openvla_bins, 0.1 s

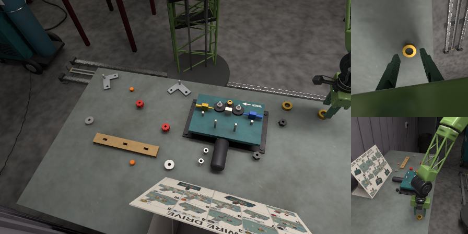R 551 -25 858, 10 53 84, 27 -83 49, 49. Base. Camera 1648, -10 -53 -84

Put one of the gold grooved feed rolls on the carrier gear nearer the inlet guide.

128 129 130 128 128 128 119 128 128 128
